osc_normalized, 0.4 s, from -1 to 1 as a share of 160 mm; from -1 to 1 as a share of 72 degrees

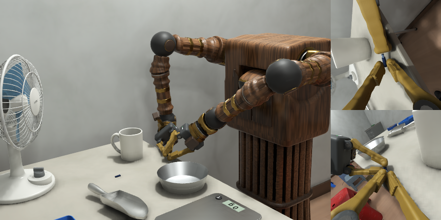R 462 -80 18, 56 81 -20, 55 -54 -64, 0. L 483 -39 21, 53 -56 -64, -63 24 -74, 6. Camera 1210 1068 567, -52 -80 -28, -83 56 -4

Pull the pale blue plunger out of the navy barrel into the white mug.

[-0.020, -0.023, 0.040, -0.010, 0.006, -0.003, 0.72, -0.004, -0.001, 0.001, 0.000, 0.000, 0.000, 0.97]
